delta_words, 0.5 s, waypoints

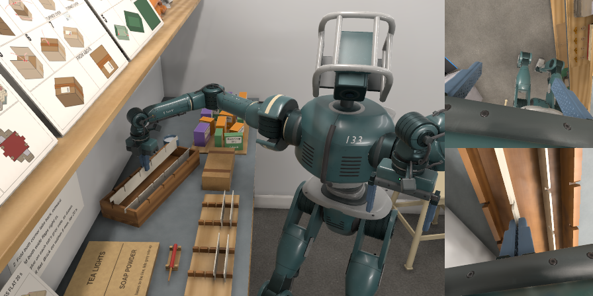R -312 845 1354, 2 100 3, 91 -1 -42, 2. L 369 601 740, 0 100 0, -82 0 57, 110. Base. Camera 943, -1 49 87, 100 3 0

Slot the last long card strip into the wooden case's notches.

R down 13 near 1 tipnear 2 tipleft 1 close 2 L right 0
